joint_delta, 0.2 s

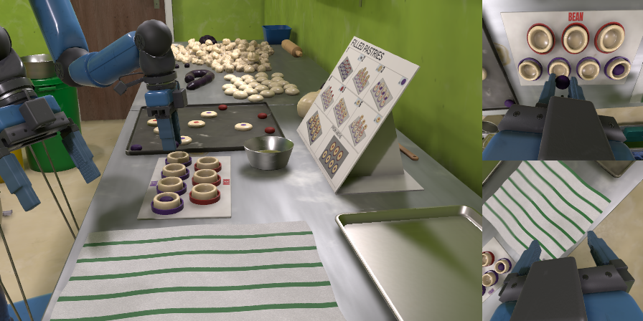R joints 45 -3 132 9 -96 -13, 395 -479 171, 50 -27 -82, -48 -88 0, 94. L joints -38 20 94 -4 -109 29, 469 -70 90, 10 0 -99, -12 -99 -1, 28. Torso joints 702. Base. Camera 681 -1099 456, -5 93 -37, 100 5 -1

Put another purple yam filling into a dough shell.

R500500500501500500500 L469543425503529534498 B500500500
